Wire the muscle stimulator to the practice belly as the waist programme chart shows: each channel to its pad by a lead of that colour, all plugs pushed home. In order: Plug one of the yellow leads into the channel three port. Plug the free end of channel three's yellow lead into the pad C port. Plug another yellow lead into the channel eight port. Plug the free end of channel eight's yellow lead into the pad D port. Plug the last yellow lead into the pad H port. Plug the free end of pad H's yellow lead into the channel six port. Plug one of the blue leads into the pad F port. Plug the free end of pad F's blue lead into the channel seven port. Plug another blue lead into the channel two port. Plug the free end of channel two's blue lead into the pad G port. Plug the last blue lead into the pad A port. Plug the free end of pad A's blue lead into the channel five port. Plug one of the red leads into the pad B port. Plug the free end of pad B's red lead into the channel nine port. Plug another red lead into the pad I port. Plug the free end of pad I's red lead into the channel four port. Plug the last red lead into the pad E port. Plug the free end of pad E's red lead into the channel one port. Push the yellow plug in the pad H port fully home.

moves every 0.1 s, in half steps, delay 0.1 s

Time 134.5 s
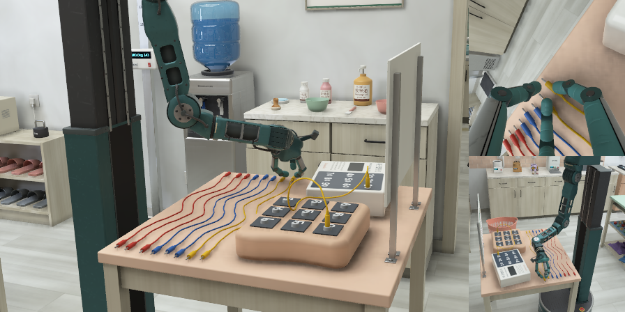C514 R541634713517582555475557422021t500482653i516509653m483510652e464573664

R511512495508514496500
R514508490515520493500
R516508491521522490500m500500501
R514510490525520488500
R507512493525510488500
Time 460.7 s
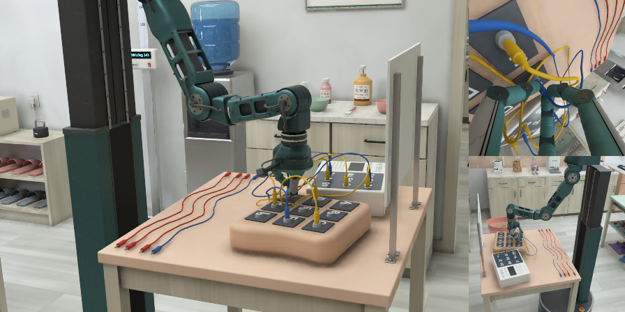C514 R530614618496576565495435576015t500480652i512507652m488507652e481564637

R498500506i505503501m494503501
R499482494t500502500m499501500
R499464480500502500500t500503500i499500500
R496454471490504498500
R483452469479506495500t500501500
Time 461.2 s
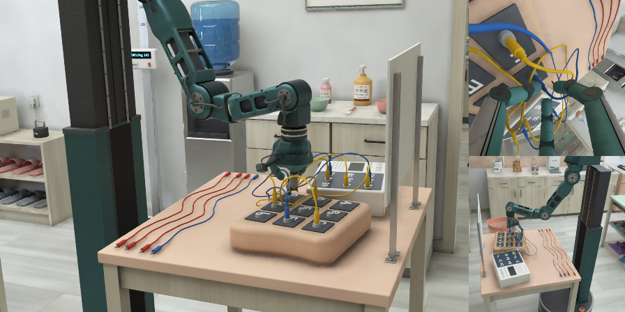C514 R529608614497578563495437578021t500482652i517510652m483510652e481563635

R447450471470506494500t500499500
R411450474463510494500
R386460479457514499500
R377476480453520504500
R378504476452526510500
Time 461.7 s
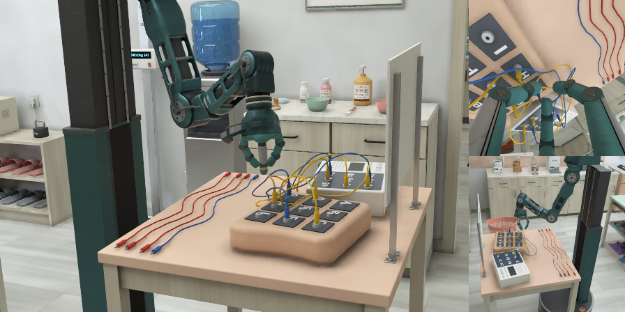C514 R507598606506595531504468595021t500481652i517510652m483510652e466571646

R383528472451532517500
R388548468454534521500
R392560469454532524500
R395566469452528523500
R395566469451524522500
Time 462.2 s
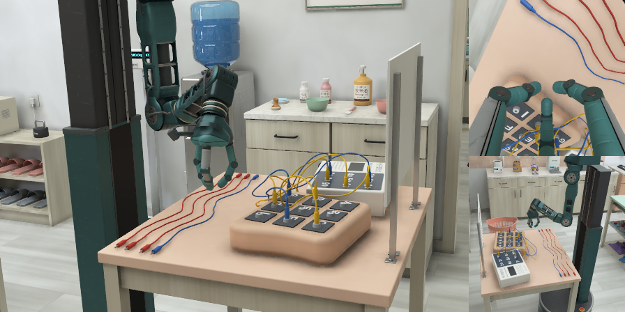C514 R477610597492599490533512594021t500481652i517510652m483510652e446574667

R398562471453520519500
R406556474455518515500
R430550478462514513500
R455544484470508508500
R478528490482502505500
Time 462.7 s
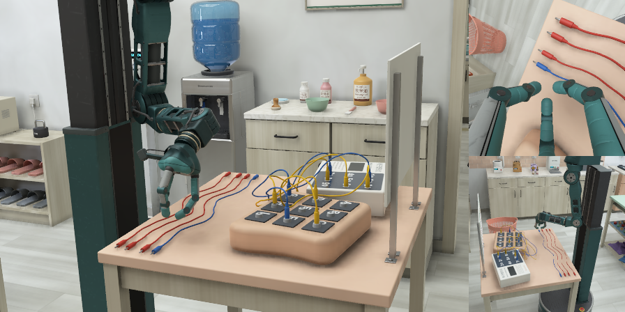C514 R456623590477588459542547577021t500481652i517510652m483510652e437572679

R492512497
hold
hold
R488516479495494504500
R477534460491488506500
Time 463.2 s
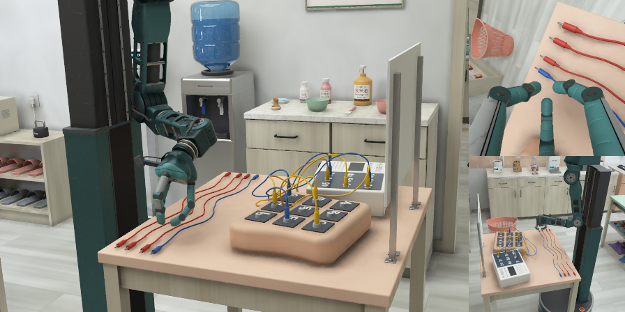C514 R454625588476586454540552576021t500481652i517510652m483510652e438572680

R474546457488488506500
R481546465489488505500
R490538479
R498526492497492501500
R511514495493486503500
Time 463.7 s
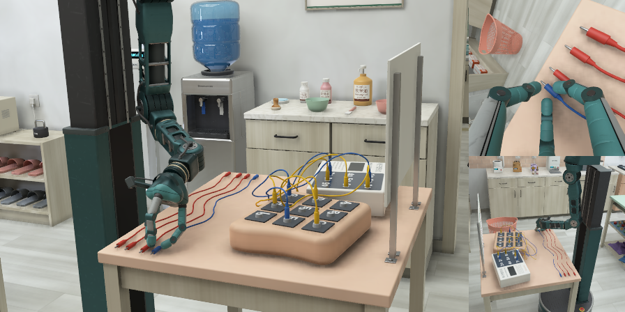C514 R451635580478582447531558576021t500481652i516510652m483510652e442573679

R515508496487482505500
R517506497478480507500
R516506499473482508500
R510512502474490506500
R503514502478500504500
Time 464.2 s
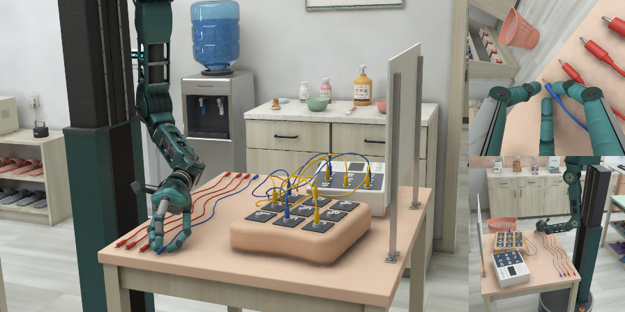C514 R454636579482569430517573566019t500481652i515509652m485509651e441573679

R501512503488502504500i501501501m498501501
R500512500t500501500i501500501m499500501
Rt500503499i498499500m501499500
R498512499t500506498i494497498m505497498
R497512501t500509496i491495496m509495496
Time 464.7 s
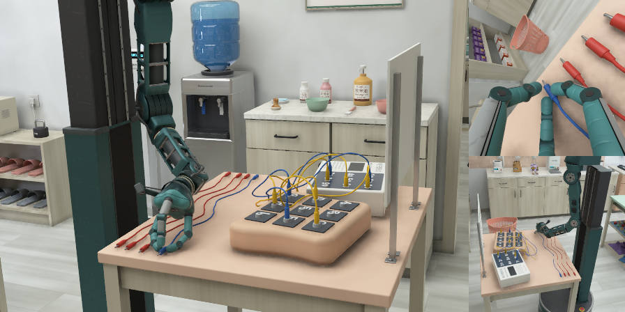C514 R454637579480564425516577562012t500484652i512507650m488507650e441573677

R497512501t500505498i496497498m505497498
R497512501t500504498i494496497m506496497
Rt500499501i497498499m503498499
R498514499t500501499i494497497m506497497
Rt500502499i493496496m507496496
hold
Rm507496497
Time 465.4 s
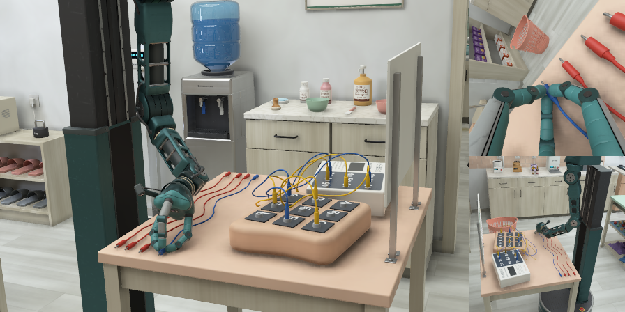C514 R454637579480564425516577561005t500491648i510506649m490506649e441573676

R497506501
R497496501
R497486501
R498476499500502500500
R500468500
R499466502
